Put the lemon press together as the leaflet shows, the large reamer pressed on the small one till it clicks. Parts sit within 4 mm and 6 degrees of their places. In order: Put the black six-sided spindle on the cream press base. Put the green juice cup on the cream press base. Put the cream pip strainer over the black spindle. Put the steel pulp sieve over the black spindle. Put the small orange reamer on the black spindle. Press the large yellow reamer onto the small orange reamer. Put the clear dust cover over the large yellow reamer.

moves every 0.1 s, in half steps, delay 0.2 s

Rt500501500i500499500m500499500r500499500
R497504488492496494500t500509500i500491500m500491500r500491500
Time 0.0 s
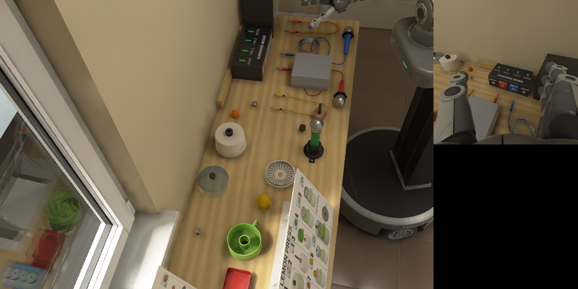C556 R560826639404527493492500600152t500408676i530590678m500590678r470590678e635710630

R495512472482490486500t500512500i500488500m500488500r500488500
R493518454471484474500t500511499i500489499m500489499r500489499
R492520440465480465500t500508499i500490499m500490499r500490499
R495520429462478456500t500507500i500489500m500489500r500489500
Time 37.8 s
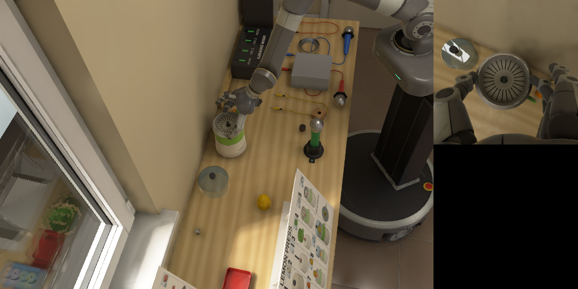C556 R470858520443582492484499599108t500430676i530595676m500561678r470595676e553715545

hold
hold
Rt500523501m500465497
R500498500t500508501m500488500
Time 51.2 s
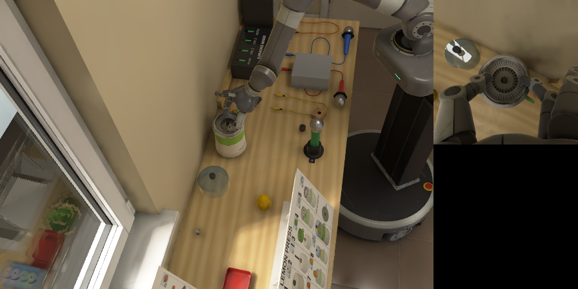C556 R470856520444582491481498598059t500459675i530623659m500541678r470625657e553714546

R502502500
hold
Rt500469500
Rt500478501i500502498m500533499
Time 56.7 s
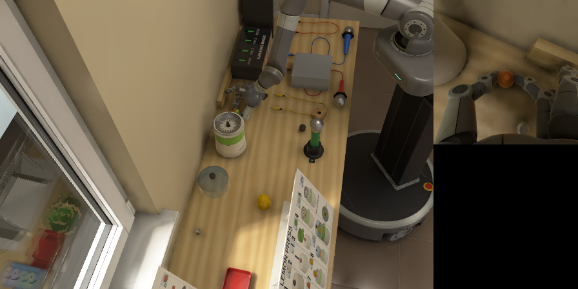C556 R476895561439579494486497599031t500472675i530608670m500526678r470607670e551749585

R508452498i500493504r500492505
R516424494
R526406489500502500500
R530398485i500498501r500499500
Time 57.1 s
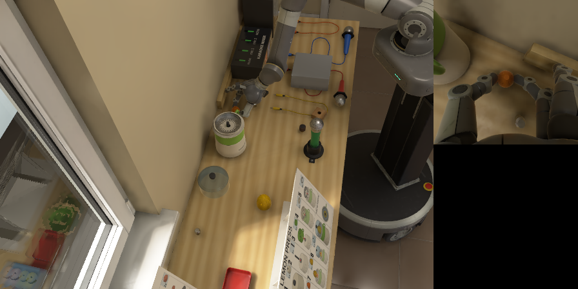C556 R478883560439579494486497599031t500472675i530600674m500526678r470599675e553740585

R531396479500502500500
R531400471500504500500
R531404459r500498500
R523412443500502498500
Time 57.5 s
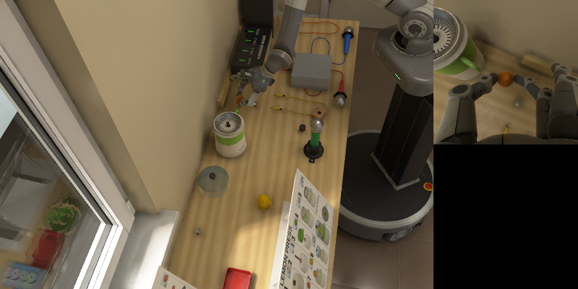C556 R485863556438578495488496599031t500472675i530599675m500526678r470598675e560717580

R514426426500504498500i500499500r500497501
R496452410
R474482401500502500500
R454506407500504500500i500497501
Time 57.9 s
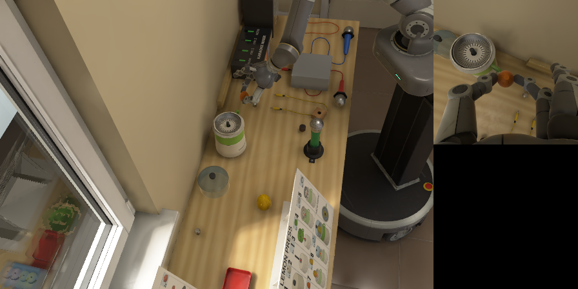C556 R488847540438579497490497599031t500472675i530598675m500526678r470595676e564702564

R440518419500504500500
R437520437
R445514459500502500500
R464508479
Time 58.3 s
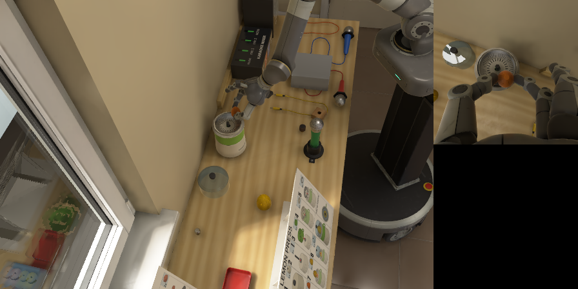C556 R474850521438579498493497600031t500472675i530595676m500526678r470595676e558707546

R484502494
hold
hold
hold
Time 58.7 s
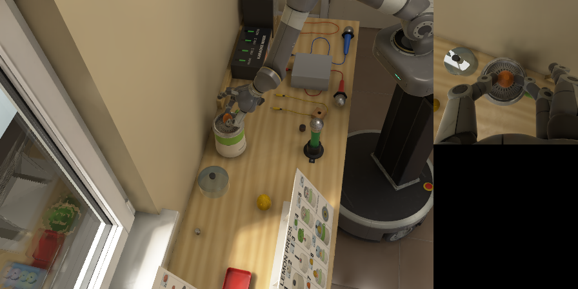C556 R471851520438579498493497600031t500472675i530595676m500526678r470595676e556710542

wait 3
R500502498500502500500
R498506496500506500500
R498508496
R500510498502502500500
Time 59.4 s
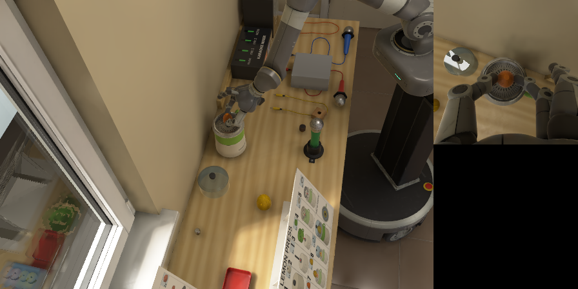C556 R471851519438579499494497600031t500472675i530595676m500526678r470595676e556710541

R500512502
R500512500
R500510500
R500510500
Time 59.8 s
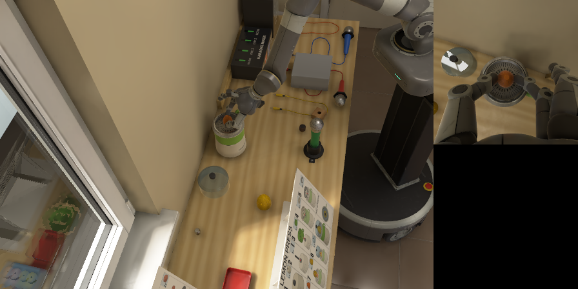C556 R471854519438579501496496600031t500472675i530595676m500526678r470595676e554712540

R500510500
R500510500
R500510500
R500510500
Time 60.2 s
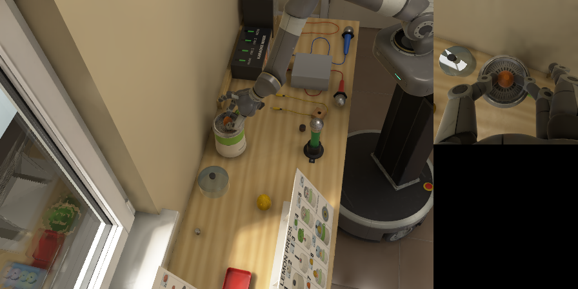C556 R471856519438579501496496600031t500472675i530595676m500526678r470595676e553714540

R500510500
R502508500
hold
hold
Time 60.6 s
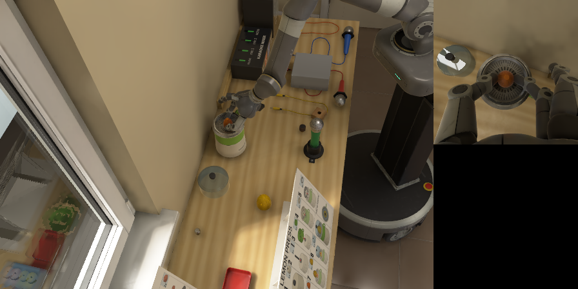C556 R470858519438579501496496600031t500472675i530595676m500526678r470595676e552716540

hold
R500500500t500519494m500470488
Rt500506498m500489497
Rt500499500m500501500
Rt500498500m500502500
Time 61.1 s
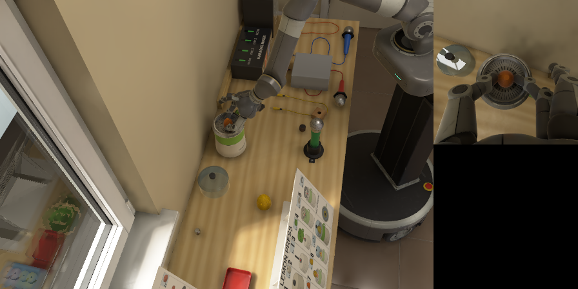C556 R471858519438579501496496600033t500471676i530595676m500527678r470595676e552715540

R500500500t500497500m500503500
Rt500497500
hold
R502484500t500496500i500510495m500503500r500510495
R504458498i500517491m500503500r500517491
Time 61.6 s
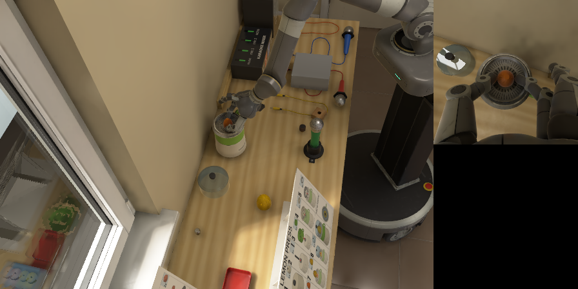C556 R471858519438579501496496600039t500468676i530595676m500530678r470595676e552715540

R524440493498496500500i500517490r500517491
R554438483500490500500i500516489r500516489
R573454470500482500500i500514489r500514489
R575476448500478500500i500511491r500511491
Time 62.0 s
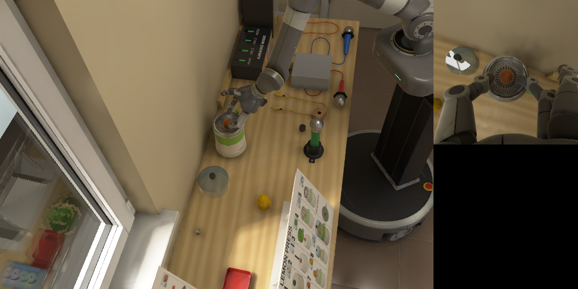C556 R479845516438578497491496600045t500465676i530615664m500533678r470615665e559705541

R570498432500476500500
R562516421498474498500i500503497r500504497
R554528419498474498500i500502499
R546536417500474500500
